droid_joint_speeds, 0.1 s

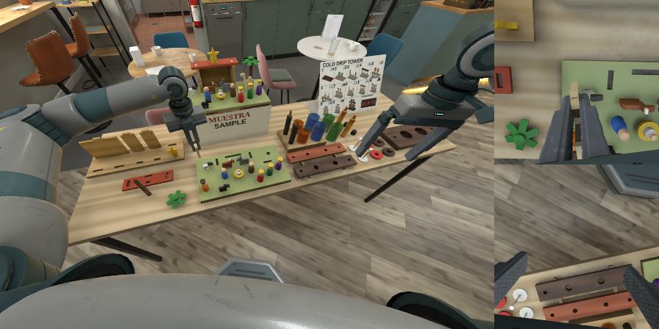R joints 91 65 -74 122 100 -104 59, 480 -352 280, 0 0 -100, 0 100 0, 128. L joints 77 49 -76 112 -97 97 93, 561 263 150, 0 0 -100, 51 -86 0, 9. Torso joints 662. Base. Camera 129 8 639, 60 7 -80, 11 -99 0

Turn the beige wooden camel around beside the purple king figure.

[0.00, 0.00, 0.00, 0.00, 0.00, 0.00, 0.00, 0.00, 0.08, -0.54, -0.06, -0.25, 0.02, 0.04, -0.97, 1.00, 0.000, 0.000, 0.000, 0.00]
